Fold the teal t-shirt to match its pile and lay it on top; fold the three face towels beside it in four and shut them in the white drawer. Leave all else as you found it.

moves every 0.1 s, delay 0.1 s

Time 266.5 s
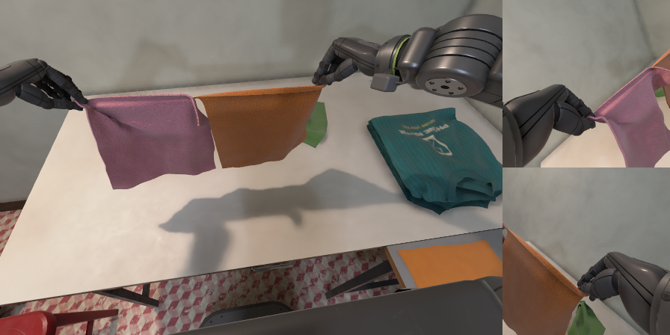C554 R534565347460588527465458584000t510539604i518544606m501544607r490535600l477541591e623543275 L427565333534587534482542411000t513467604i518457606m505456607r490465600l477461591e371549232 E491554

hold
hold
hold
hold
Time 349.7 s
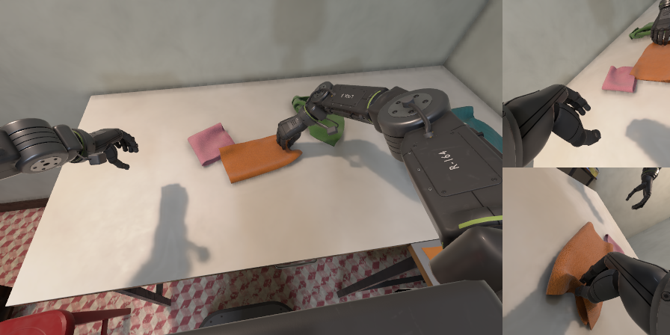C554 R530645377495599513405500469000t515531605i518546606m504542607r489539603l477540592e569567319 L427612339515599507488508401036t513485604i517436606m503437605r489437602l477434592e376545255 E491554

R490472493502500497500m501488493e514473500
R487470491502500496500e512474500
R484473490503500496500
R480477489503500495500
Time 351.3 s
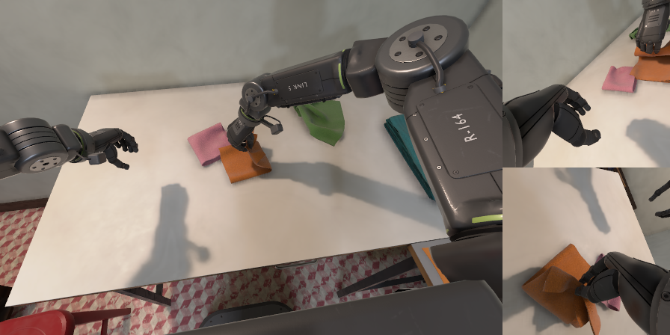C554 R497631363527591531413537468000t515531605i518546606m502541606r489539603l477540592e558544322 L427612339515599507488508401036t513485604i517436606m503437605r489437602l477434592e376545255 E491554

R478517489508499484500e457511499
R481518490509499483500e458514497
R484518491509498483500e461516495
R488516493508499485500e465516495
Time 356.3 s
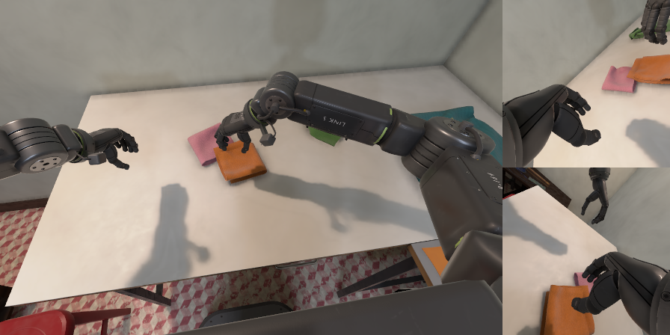C554 R492613348496600504403496525037t513514604i517564605m503565605r489565602l477567591e583578310 L427612339515599507488508401036t513485604i517436606m503437605r489437602l477434592e376545255 E491554

R538495505499519509500e495562456
R539497505500519508500e493551458
R540497505500519508500e493543460
R541498505501520508500e492536461
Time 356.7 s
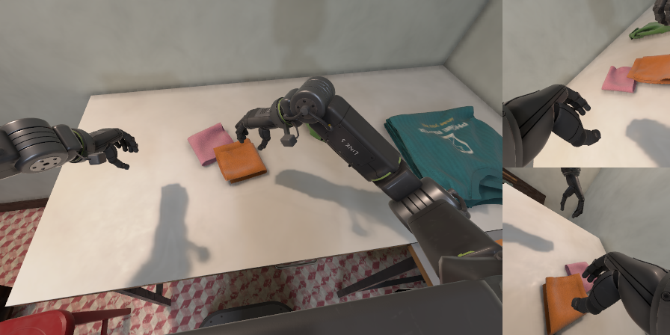C554 R503610350486599504412485546037t513514604i517564605m503565605r489565602l477567591e583601295 L427612339515599507488508401036t513485604i517436606m503437605r489437602l477434592e376545255 E491554

R543498504501520508500e493531463
R542499504501519507500e493525466
R536500503501515505500e494519473
R527501502501511503500e495513481
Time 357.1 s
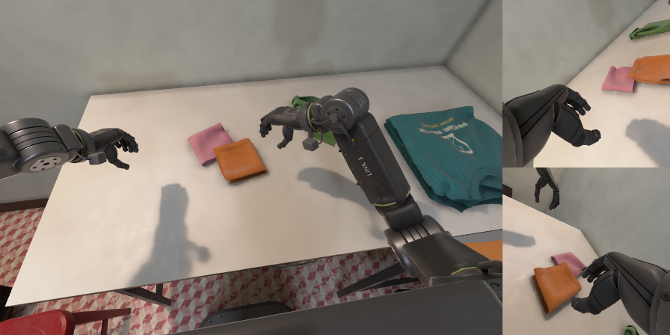C554 R517609352477597509427477564037t513514604i517564605m503565605r489565602l477567591e581612283 L427612339515599507488508401036t513485604i517436606m503437605r489437602l477434592e376545255 E491554

R516501501
hold
R502500499500501500500
hold
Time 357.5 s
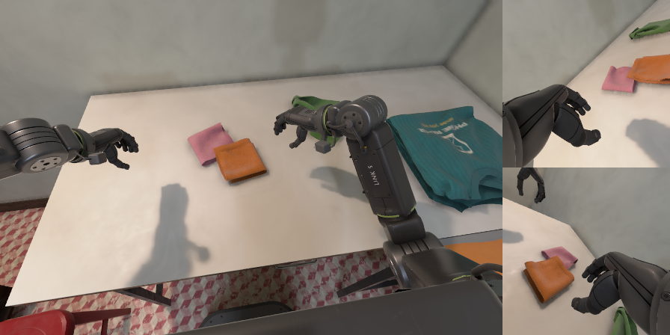C554 R524609353476596513434474570037t513514604i517564605m503565605r489565602l477567591e580615278 L427612339515599507488508401036t513485604i517436606m503437605r489437602l477434592e376545255 E491554

hold
hold
R499499499501499500500
R497498499503497500500
R493496499505493501500
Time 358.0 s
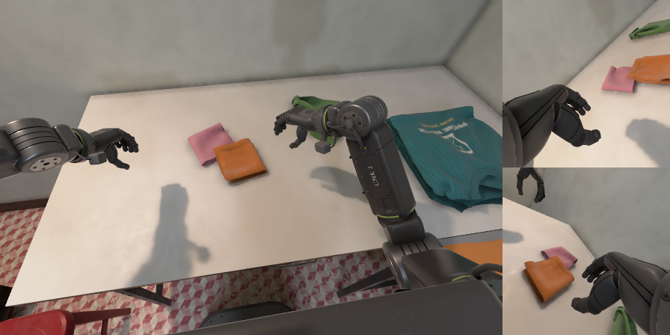C554 R523609353476596513434474570037t513514604i517564605m503565605r489565602l477567591e580615278 L427612339515599507488508401036t513485604i517436606m503437605r489437602l477434592e376545255 E491554

R487492499509488501500e502497504
R482489499513483502500e503495506
R477486498517479503500e504494508
R473482497521476504500e505493509
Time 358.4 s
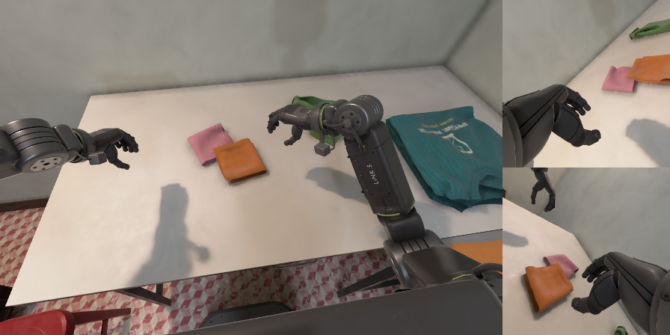C554 R519607353472594520425466556037t513514604i517564605m503565605r489565602l477567591e580614279 L427612339515599507488508401036t513485604i517436606m503437605r489437602l477434592e376545255 E491554

R469478497525475506500e505492510
R467474496528474508500e506491511
R467471496532474510500e507489512
R468467497535476511500e508488513
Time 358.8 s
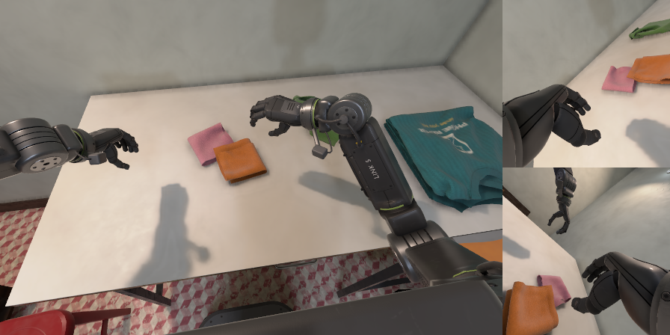C554 R507599353458584536416450520037t513514604i517564605m503565605r489565602l477567591e582612282 L427612339515599507488508401036t513485604i517436606m503437605r489437602l477434592e376545255 E491554

R470464499537480514500e508487513
R474462503538485516500e509486513
R480461508538492517500e509484513
R488462515536500517500e511483513
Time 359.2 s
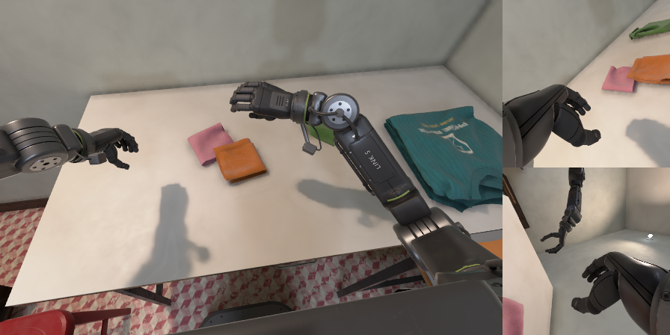C554 R497586353437556554425439476037t513514604i517564605m503565605r489565602l477567591e585607286 L427612339515599507488508401036t513485604i517436606m503437605r489437602l477434592e376545255 E491554

R496464523532508517500e512481514
R506469534526516515500e513478515
R517478543517522511500e515474515
R527489550505526507500e516472514
